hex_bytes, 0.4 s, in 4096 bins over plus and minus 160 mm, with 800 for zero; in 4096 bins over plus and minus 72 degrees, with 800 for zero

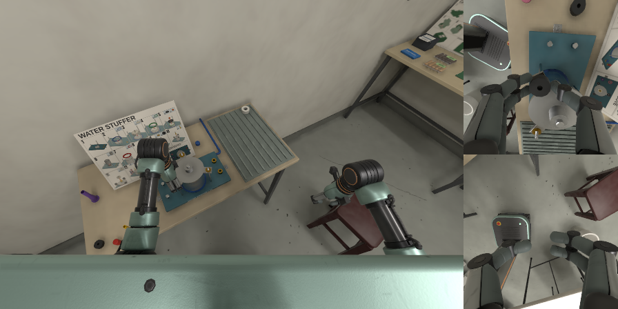R 346 684 228, -1 100 1, 100 0 7, 26, tips 0 -22 130, 12 21 131, -12 21 131. L -232 696 312, 1 100 0, -49 1 87, 28, tips 0 23 145, 12 -21 147, -12 -22 147. Base. Head 0 57. Camera 1654, 0 84 54, 100 0 0

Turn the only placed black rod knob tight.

800800800800800800CB08008008008008008008008008008057FA7FF7FC7FD2E8BC88008128028007E88028007DF803800800800800800
